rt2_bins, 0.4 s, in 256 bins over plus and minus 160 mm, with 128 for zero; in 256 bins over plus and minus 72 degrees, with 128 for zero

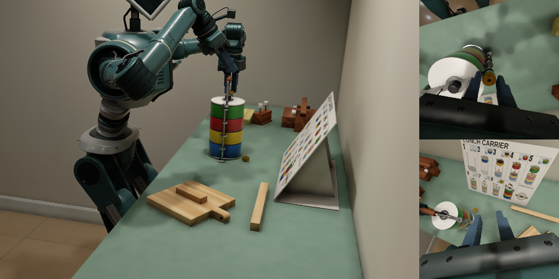R 396 -184 357, 52 30 -80, 50 -87 0, 29. L 357 100 224, 0 0 -100, 46 89 0, 30. Base. Camera 602 -1523 590, -18 93 -32, 98 20 4

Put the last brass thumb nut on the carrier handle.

0 132 136 122 128 128 134 164 128 129 135 128 128 128 186 128 128 128
